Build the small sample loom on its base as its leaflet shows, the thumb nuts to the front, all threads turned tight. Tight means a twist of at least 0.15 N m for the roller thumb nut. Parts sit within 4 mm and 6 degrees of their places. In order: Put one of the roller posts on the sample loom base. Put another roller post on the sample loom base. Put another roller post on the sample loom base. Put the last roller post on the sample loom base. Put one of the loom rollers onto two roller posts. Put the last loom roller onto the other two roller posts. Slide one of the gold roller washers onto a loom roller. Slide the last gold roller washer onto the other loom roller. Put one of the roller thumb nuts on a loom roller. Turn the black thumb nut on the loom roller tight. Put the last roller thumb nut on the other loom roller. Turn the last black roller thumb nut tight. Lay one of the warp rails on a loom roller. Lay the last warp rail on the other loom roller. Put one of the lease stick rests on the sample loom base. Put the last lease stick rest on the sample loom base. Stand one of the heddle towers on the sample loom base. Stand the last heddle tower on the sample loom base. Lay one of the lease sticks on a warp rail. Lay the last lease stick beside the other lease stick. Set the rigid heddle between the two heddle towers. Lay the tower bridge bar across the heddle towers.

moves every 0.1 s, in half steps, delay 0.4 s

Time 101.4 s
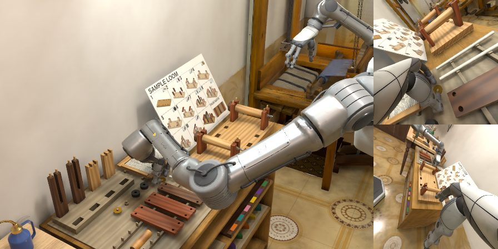C531 R617670656500600500412500453104t509490633i526612635m506613635r490543572e705651627 L472730539500600501454501411011t516469622i518430624m507453580r489456572e513668453

Lt501495498i501505497m500500496r500500497
hold
Lt501494499i501506498m500500496r500500497
Lm500500497r500500497
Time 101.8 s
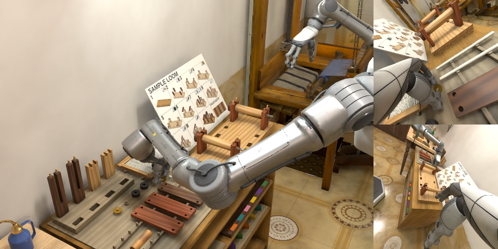C531 R617670656500600500412500453104t509490633i526612635m506613635r490543572e705651627 L472730539500600501454501411008t517467623i518432624m507453580r489456572e513668453

Lt500496499i500504499m500500497r500500497
Lr500499497
hold
Lr500499499
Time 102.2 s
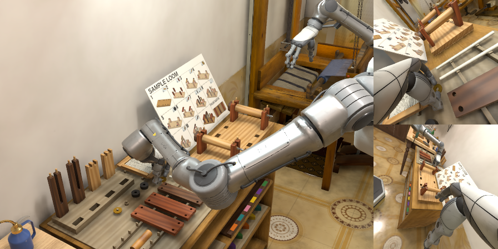C531 R617670656500600500412500453104t509490633i526612635m506613635r490543572e705651627 L472730539500600501454501411008t517467622i518432624m507453576r489456568e513668453

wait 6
L502496498
L502490498
L502484498
L502480498
